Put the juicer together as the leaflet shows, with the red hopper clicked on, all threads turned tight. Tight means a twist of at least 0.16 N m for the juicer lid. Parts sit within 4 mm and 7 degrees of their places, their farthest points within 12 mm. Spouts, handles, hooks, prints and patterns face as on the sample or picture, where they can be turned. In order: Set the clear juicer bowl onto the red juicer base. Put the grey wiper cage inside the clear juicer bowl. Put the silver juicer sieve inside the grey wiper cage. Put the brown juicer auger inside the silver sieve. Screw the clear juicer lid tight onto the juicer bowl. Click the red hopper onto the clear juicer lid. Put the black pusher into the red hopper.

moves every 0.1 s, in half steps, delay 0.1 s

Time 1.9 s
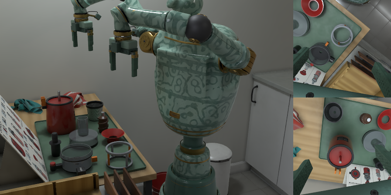C520 R421599672501600501572500431110e468537727 L476602583500600501572500431110e540553553

hold
R502492500 L502492500e503486505
R502478500e507472497 L502478502e508462514
R502464502e507456497 L502462502e509446518
R504458503e502454498 L502456500e509444516
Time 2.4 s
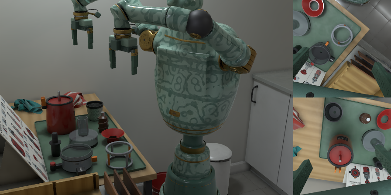C520 R421595672501600501572500431110e469534727 L476599584500600501572500431110e541549554

R502462500e500460500 L502462500e506454511
R498476498e498472500 L500478498e503470507
hold
hold
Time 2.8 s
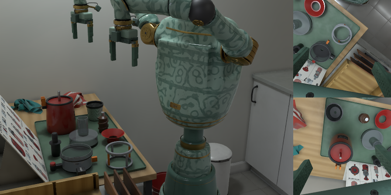C520 R421589672501600501572500431110e469526727 L476592583500600501572500431110e543539557

hold
hold
hold
L500498500 B501502499
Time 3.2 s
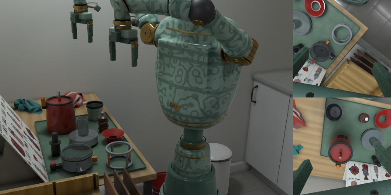C520 R421589672501600501572500431110e469525727 L476592583500600501572500431110e543539557

B505508493
B511516484
B517525475
B522533469
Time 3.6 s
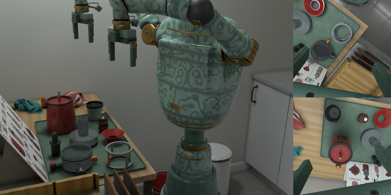C520 R423589672501600500570500429110e471525725 L475592581500600500570500428110e541539553

B526538465
B527539463
B526537464
B523533468
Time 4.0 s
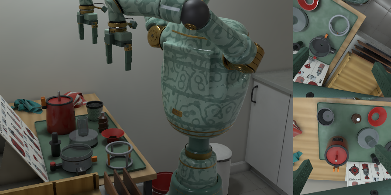C520 R430589665501600501562500422110e483525714 L471592569500600501562500421110e535539537

B518527475
B512518483
B506509492
hold
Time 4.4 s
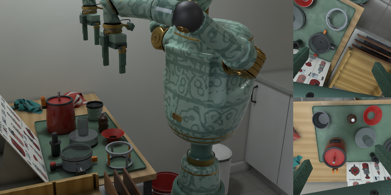C520 R433589661501600501557500418110e491525705 L468592563500600501556501417110e529539524

hold
hold
hold
hold
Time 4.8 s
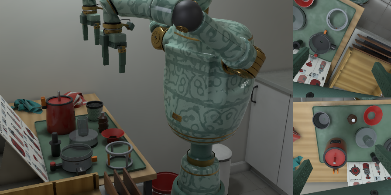C520 R433589662501600500557500418110e491525705 L468592564500600501556500417110e528539524

hold
hold
hold
R502500502
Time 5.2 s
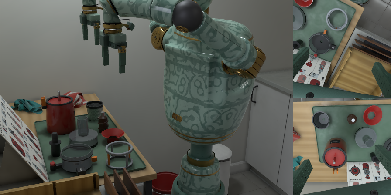C520 R433589662501600500557500418110e491525705 L468592563500600501556500417110e528539524

R503500507498504500500
R504504513496508499500e505514519
R504508523492510499500e505524529
R505514529491512496500e507534538
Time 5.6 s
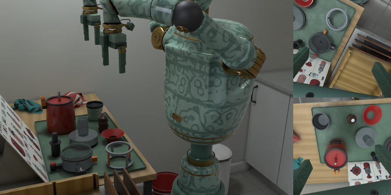C520 R434590663501600498553498415110e491527707 L468592563500600501556500417110e528539524

R507520532489516494500e507542542
R509526530485518493500e508552548
R512532526483518493500e505562550
R513540519483516491500e498572546
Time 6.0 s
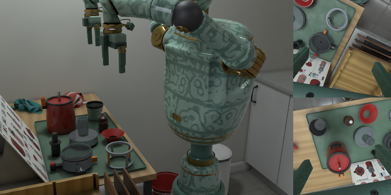C520 R435594670504599487542487410110e493536716 L468592563500600501556500417110e528539524

R511548506484514487500e488582543
R509552494484512485500e480588535
R510554479484506485500e473590526
R509552463486502485500e463588514
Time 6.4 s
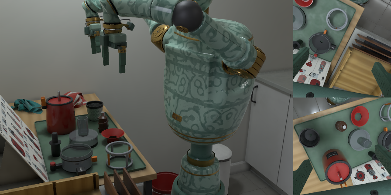C520 R437605671512596474531472409110e491554726 L468592563500600501556500417110e528539524

R507546448490498488500e453586502
R505538438494492489500e441578487
R504530430497488491500e435566476
R503522425503488496500e431552467
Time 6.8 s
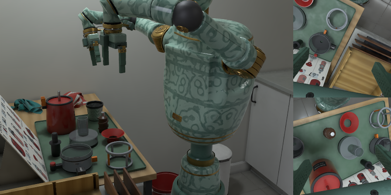C520 R438615659522592468531463413110e481572726 L468592563500600501556500417110e528539524

R503512425506486501500
R501502427509484506500
R500494433513484508500e436506446 Le500500500
R498488441514486513500e442490447
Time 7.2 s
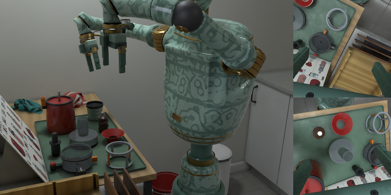C520 R439617645524594475540467414110e467581717 L468592563500600501556500417110e528539524

R497482447515488517500e452476449 Le500498502
R498482455515490517500e460474450
R496478465515492517500e469468458 Le502498500
R495478473513494517500e476466461
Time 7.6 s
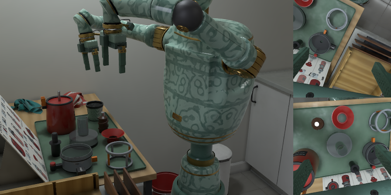C520 R438613632513599489552484416110e456577706 L468592563500600501556500417110e528539524

R493480481511496516500e483470469
R497484485510496514500e488476476
R498486489508498512500e493476482
R499490494505500507500e496486489
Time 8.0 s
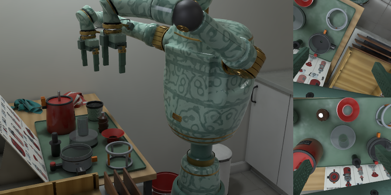C520 R437610628502600499555498417110e452570699 L468592563500600501556500417110e528539524

hold
hold
hold
R501504474500500500460 L519500483
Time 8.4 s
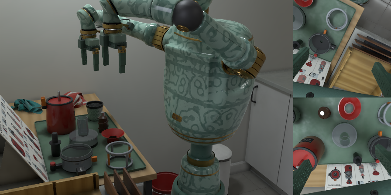C520 R436609627500600500555500417110e451568697 L468592563500600501556500417110e528539524

R500512445500500500460 L541500463
R500528421500500500460 L562498440
R502546411500500500460 L575498430
R502558411500500502466 L580498429
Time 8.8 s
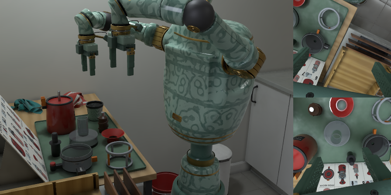C520 R436614614500600500555500417054e447568688 L478592554500600501556501417110e535538516

R501564415 L579498431
R500570419 L580500429
R500572421 L580500427e584516440
R500574423 L580498427
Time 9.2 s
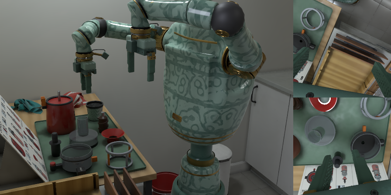C520 R437628596500600501555500417034e441572671 L495592539500600501556501417110e553538501

R499576425 L580498429
R499580427 L580498429
R499580427 L577498431
R499580427 L565500445
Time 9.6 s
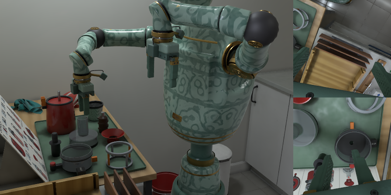C520 R437645580500600500555500417034e439581654 L512592524500600501556501417110e573543490

R499578429 L546500459
R497580428 L524498480
R496576430 L507498495
R498560441
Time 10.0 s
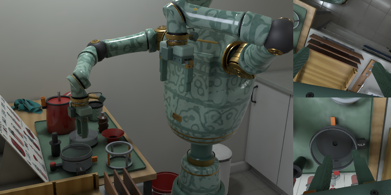C520 R437663564501600500555500417034e442592637 L521592517500600501556501417110e585547487

R500542455 L500500500
R500522478
R499506494
hold
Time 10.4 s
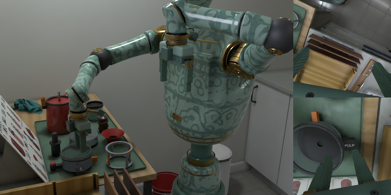C520 R437671556500600500555500417034e447599626 L521592517500600501556501417110e585547487

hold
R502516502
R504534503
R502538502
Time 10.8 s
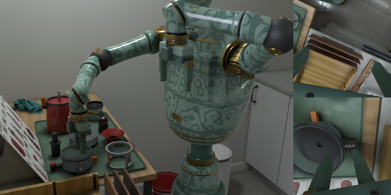C520 R437673556500600500555500417034e448599626 L521592517500600501556501417110e585547487

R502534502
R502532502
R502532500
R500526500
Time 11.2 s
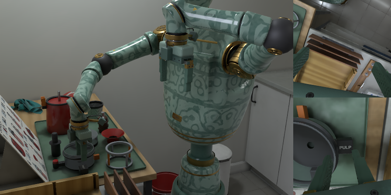C520 R438681557500600500555500417034e449604626 L521592517500600501556501417110e585547487

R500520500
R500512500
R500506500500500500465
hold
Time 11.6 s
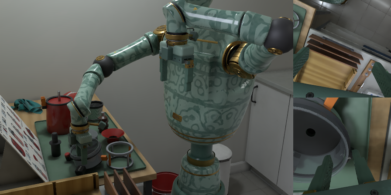C520 R438684557500600500555500417035e451606625 L521592517500600501556501417110e585547487

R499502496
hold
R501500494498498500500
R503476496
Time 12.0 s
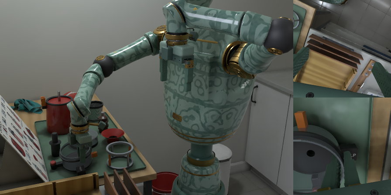C520 R437684557499600502555502416008e451606624 L521592517500600501556501417110e585547487

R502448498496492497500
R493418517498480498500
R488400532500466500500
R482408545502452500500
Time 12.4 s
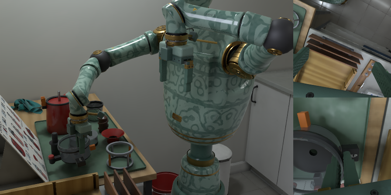C520 R436671559500600499563499423007e447601628 L520592517500600501556501417110e585547487

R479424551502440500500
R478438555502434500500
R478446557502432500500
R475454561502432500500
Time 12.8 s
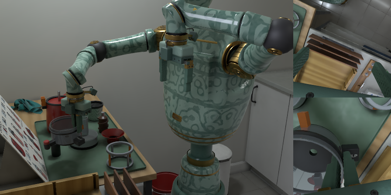C520 R432656569500600499591499458007e442594640 L520592517500600501556501417110e585547487

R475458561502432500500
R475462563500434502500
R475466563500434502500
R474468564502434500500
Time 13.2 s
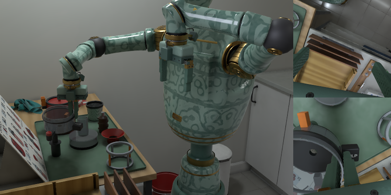C520 R426648583500600499600500508007e440591653 L520592517500600501556501417110e585547487

R472470564502434500500
R472474564500434502500
R474476566500434502500
R472476568502434502500
